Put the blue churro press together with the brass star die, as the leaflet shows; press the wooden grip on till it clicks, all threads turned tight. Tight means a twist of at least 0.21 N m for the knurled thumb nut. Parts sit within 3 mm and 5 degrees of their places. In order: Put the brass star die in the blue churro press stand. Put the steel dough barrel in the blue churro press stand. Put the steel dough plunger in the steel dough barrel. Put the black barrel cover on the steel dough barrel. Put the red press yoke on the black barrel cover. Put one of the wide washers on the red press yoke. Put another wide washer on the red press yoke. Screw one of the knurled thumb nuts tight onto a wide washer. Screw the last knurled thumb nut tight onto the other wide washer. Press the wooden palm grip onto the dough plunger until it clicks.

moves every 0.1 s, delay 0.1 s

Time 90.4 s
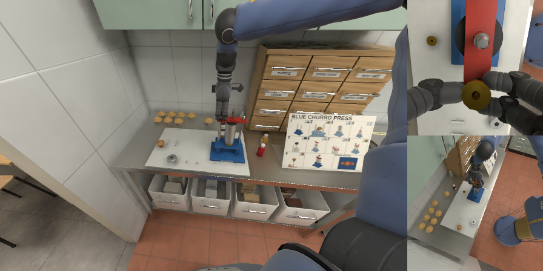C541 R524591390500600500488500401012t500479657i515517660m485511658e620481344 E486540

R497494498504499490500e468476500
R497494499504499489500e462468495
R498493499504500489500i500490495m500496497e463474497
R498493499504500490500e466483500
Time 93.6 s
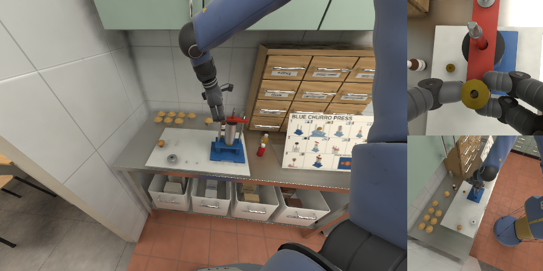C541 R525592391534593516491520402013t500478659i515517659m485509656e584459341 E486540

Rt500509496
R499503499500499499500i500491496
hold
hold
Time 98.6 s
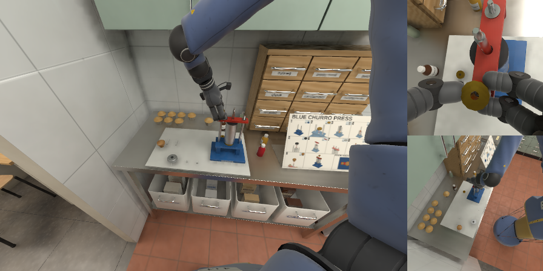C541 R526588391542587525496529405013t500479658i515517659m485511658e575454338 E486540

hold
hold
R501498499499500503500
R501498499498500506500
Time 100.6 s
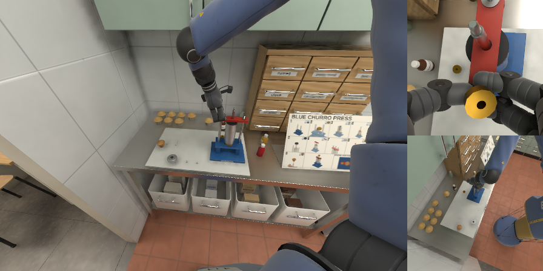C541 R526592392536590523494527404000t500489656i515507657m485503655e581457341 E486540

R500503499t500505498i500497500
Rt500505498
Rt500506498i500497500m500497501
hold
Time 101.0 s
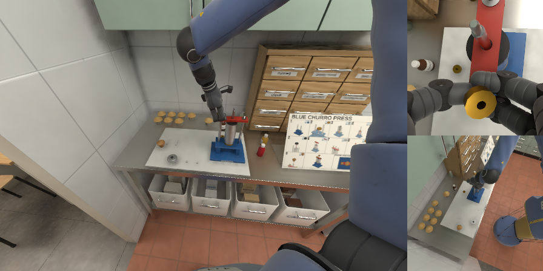C541 R526592392536590523494527404000t500489656i515504657m485501655e581457341 E486540

hold
R500502499497501502500t500506497i500498499m500497501
R500502498493501505500t500507497i500498499
R500501498491500506500m500497500
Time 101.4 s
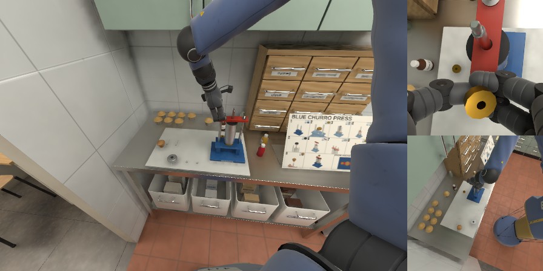C541 R526592392535591521493525403000t500490657i515503657m485501656e583458341 E486540

R500500498491500506500i500498499m500497500
R499499497491500506500i500497499e518509503
R498499497491500506500
R498498497491500507500t500507496m500496499
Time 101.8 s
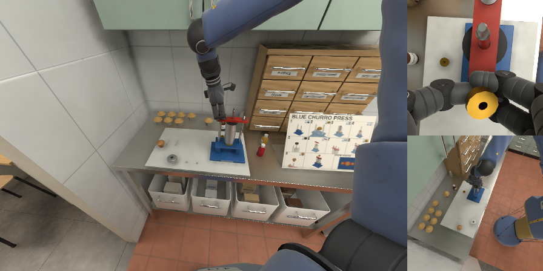C541 R525592391526596508491510401000t500491657i515502658m485501657e591461341 E486540

R499498497491500507500t500506497i500498499m500496499
R500497497491500507500t500507496i500498499
R499497497491500507500m500495498
R499497497491500507500t500508496i500497499
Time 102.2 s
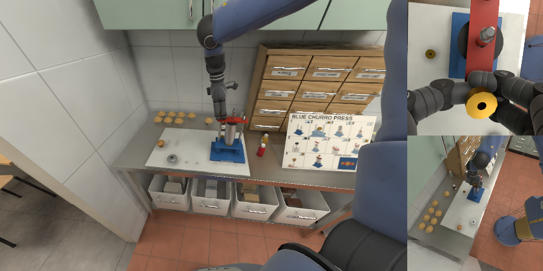C541 R525592390515599493491494401000t500490658i515501658m485501658e601467342 E486540

R499498497491500507500
R499498498491500507500t500509495
R499497497492500506500e509509504
R498497497496500504500
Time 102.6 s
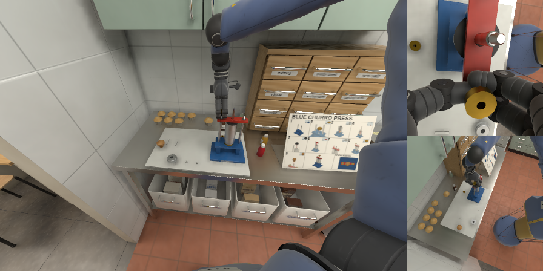C541 R525592390506598480492481402000t500490658i515501658m485500658e605471344 E486540

Ri500497498
R499498496500500500500
hold
hold
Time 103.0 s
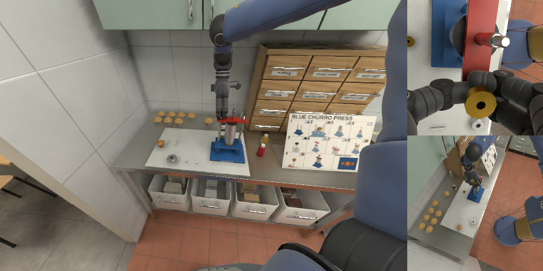C541 R524592390502597477493477403000t500490659i515501658m485500658e606471344 E486540

R499499496503500502500e511508501
R498499495505500503500e522514500
R499498495506500504500e524516500
R499498495505500504500e522515499
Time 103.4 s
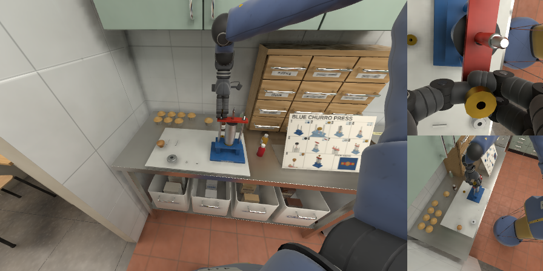C541 R524592390499598481494481402000t500490659i515501658m485500658e614475343 E486540

R498498495503500502500e514510500
hold
hold
hold
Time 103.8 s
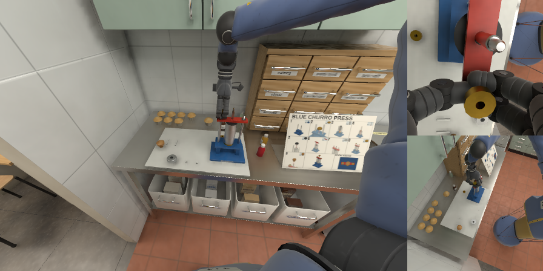C541 R524591390496599485494485401000t500490659i515501658m485500658e616477343 E486540

R498501495
R498503494
R498506494
R499509494
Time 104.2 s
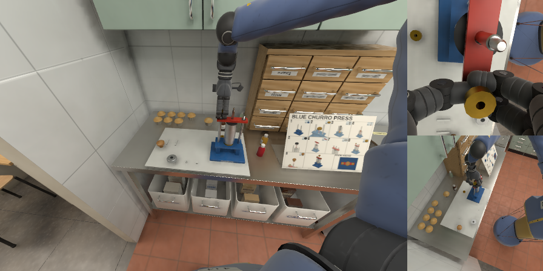C541 R524592390496599485494485401000t500489658i515501658m485500658e616477343 E486540

R499511494
R499512493
R499512493
R499512493500501500500
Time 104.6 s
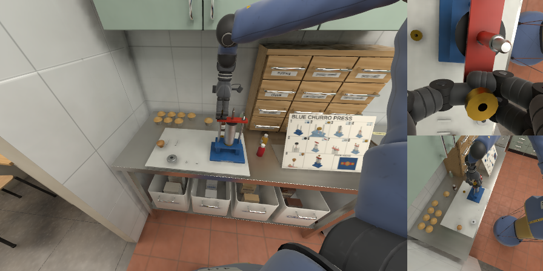C541 R524593390496599486494486401000t500490655i515500657m485499657e617479344 E486540

R499511493500502500500
R499511493499503500500
R499511493499503499500
R499511493499502499500t500508499
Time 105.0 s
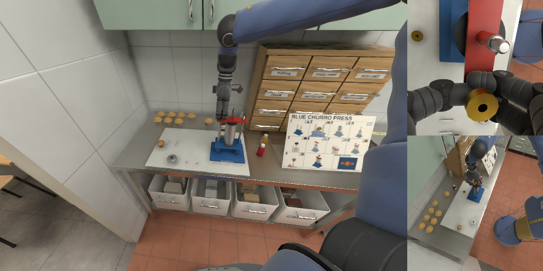C541 R524593390495599486491486401000t500491654i515500656m485499657e618479344 E486540

hold
R499510492499501500500
hold
hold
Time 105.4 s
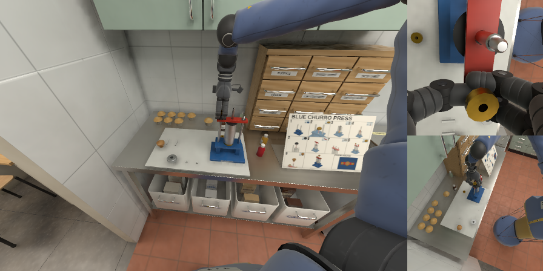C541 R524593390496599486489486402000t500491654i515499656m485499657e618479344 E486540

R499506492498500499500
R500502491496500499500
R500499491496500499500
R500497491496500499500
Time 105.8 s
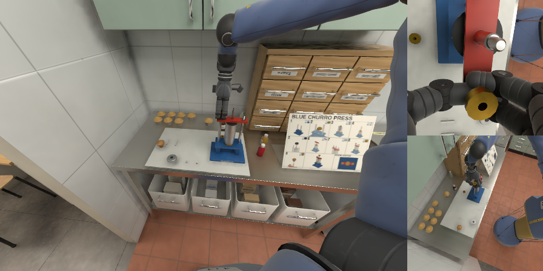C541 R524593390496598483488483402000t500490657i515499657m485499658e616479344 E486540

R500498491t500510496
R500499492
hold
hold
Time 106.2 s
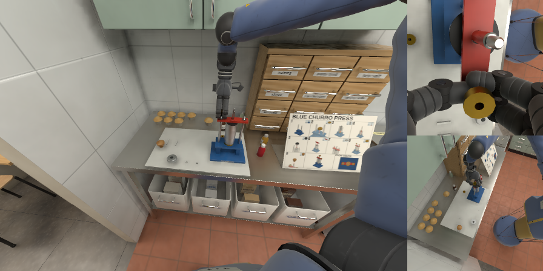C541 R524592389497598481488480403000t500489658i515500657m485499658e616478344 E486540

hold
R500500495503500499500e499498499
R500499495507500498500
R499497495509500498500
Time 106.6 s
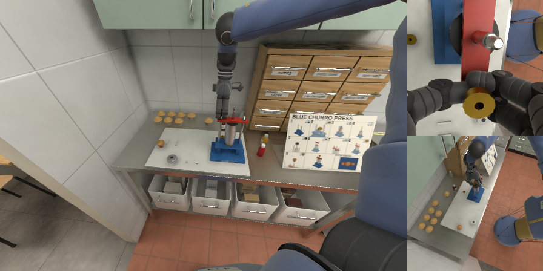C541 R524592389497598482488482402000t500488659i515500657m485499658e616478343 E486540

R499497497510500498500
R499497498509500499500
R498496498508499499500
Rt500506496i500503500m500501499
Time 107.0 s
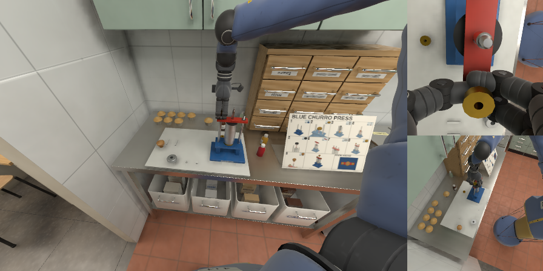C541 R524592390499600495488495401000t500489659i515500657m485499658e617476341 E486540

R498496497t500497499i500511502m500510501
R499495497501500500500t500492500i500516502m500516501
R499495497t500491500i500513502m500515501
R499496497t500492500i500511501m500511501
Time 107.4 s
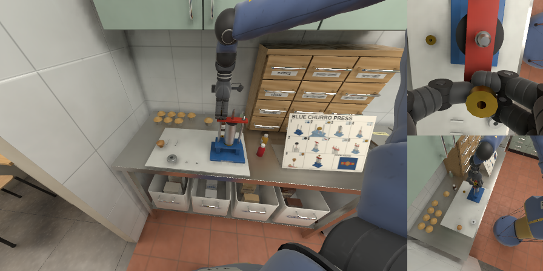C541 R524591390500600499489499401000t500487658i515508659m485507659e618475341 E486540

R499497499t500497500i500507501m500507501
Rm500505501
R499498499t500501500i500501500m500501500
Rt500501500i500498500m500499500
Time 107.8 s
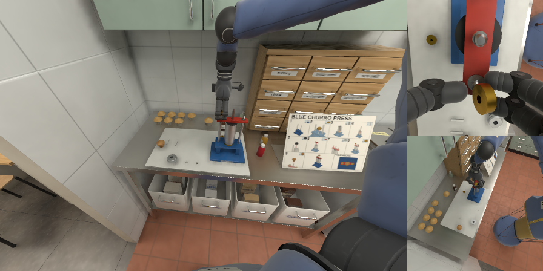C541 R524590390500600500489500401017t500480659i515520660m485519660e618475341 E486540

Rm500498500
Rm500498500
hold
hold
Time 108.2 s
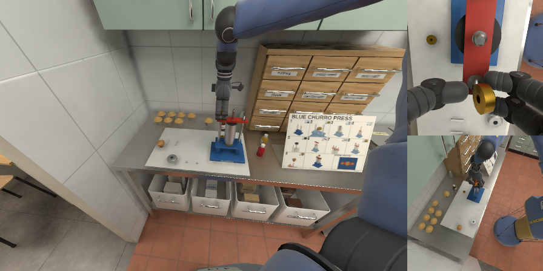C541 R524590390500600500489500401014t500481659i515518660m485518660e618475341 E486540

hold
hold
hold
R499498498503500499500
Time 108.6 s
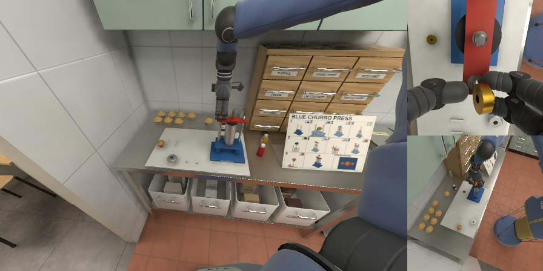C541 R524590390500600500489500401014t500481659i515518660m485517660e618475341 E486540

R499498498505500499500
R499497498506500499500
R499497497507500499500
R499497497508500499500
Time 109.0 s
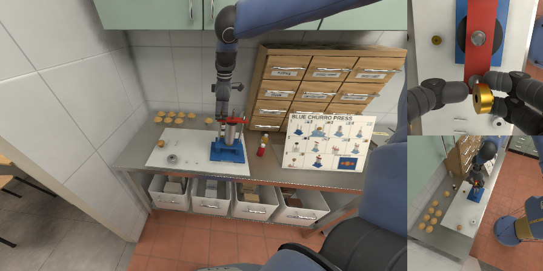C541 R524589390501600506489506401014t500481658i515518660m485517660e618474340 E486540

R499497497509500499500e503496494
R499497498510500499500
R499496497510500499500
R499497497510500499500
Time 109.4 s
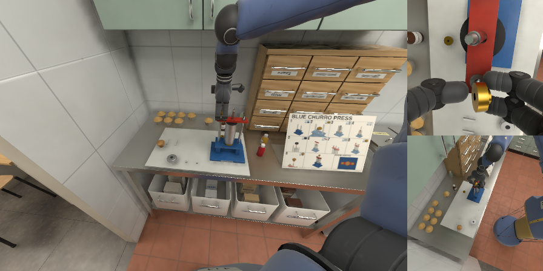C541 R524588390503598521489521403014t500481658i515518660m485517660e619471336 E486540

R499497498510500499500
R499497498509500499500
R499497497508500499500
R499497497507500499500
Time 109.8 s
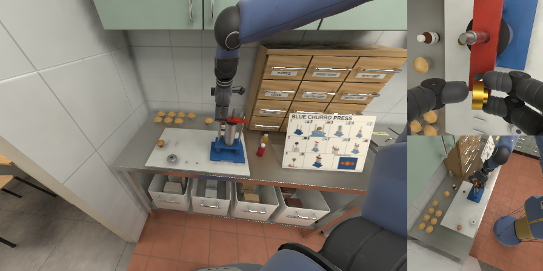C541 R524588390504594533489534406014t500481658i515518660m485517660e618469335 E486540

R499498497505500499500
hold
hold
hold
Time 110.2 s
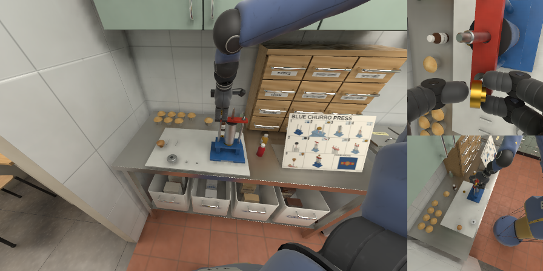C541 R524587390504591540490541409014t500481658i515518660m485517660e617468335 E486540

Rt500504500i500495500m500495500
hold
Rt500504500i500495500m500495500
R499498499t500499500i500499500m500499500
